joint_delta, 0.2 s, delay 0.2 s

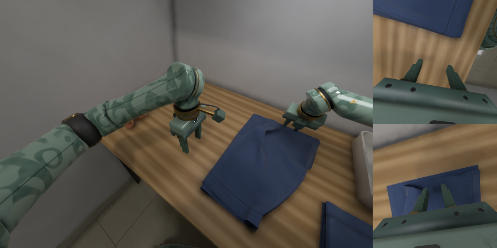R joints 98 54 -98 87 -137 81 -134, 627 -389 828, 33 -19 -93, -51 -86 -1, 32. L joints 78 16 -62 105 128 -138 13, 451 22 891, -7 -13 -99, -86 50 -1, 60. Torso joints 227. Base. Head 7 47. Camera 195 9 1259, 67 8 -74, 12 -99 0

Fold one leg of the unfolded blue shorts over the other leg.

R526499500508504528487500 B500500500
